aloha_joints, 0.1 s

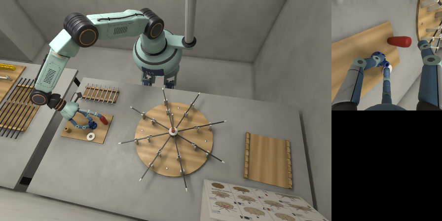R joints 38 51 70 37 79 -97, 472 -234 62, 4 61 -79, 74 51 43, 69, tips 0 -16 147, 71 41 147, -26 15 147. Torso joints 203. Base. Camera 794 286 929, -46 -14 -88, -19 98 -5
[0.664, 0.882, 1.226, 0.650, 1.377, -1.689, 0.49, 0.000, -0.016, 0.147, 0.071, 0.041, 0.147, -0.026, 0.015, 0.147, 0.203, 0.000, 0.000, 0.000]

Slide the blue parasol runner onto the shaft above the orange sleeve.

[0.661, 0.881, 1.235, 0.652, 1.368, -1.692, 0.48, 0.000, -0.016, 0.146, 0.070, 0.041, 0.147, -0.026, 0.014, 0.147, 0.203, 0.000, 0.000, 0.000]
